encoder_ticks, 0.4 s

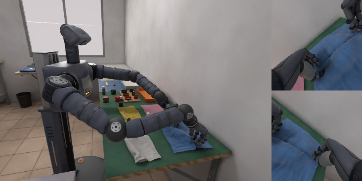R joints 65 21 -46 55 53 -63 1, 743 -179 38, 0 5 -100, 94 35 2, 0, tips 14 42 122, 22 48 125, 3 48 126, -13 47 121, -27 49 109. L joints 84 8 -99 67 50 -69 85, 677 -4 16, 3 -4 -100, -98 -21 -3, 20, tips 14 -20 124, 21 -56 125, 4 -54 126, -12 -57 122, -28 -61 110. Torso joints 602. Base. Camera 449 -821 522, -4 94 -33, 100 5 3
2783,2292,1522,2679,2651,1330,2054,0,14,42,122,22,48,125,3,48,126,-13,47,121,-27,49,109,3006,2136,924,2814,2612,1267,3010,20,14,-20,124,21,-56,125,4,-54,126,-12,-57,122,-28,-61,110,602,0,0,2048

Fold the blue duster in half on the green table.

2784,2292,1521,2678,2651,1330,2054,0,22,80,98,17,23,110,6,35,118,-13,48,121,-28,50,109,3003,2135,921,2814,2608,1269,3014,11,15,-23,124,21,-49,124,4,-53,125,-12,-49,122,-27,-51,109,602,0,0,2048
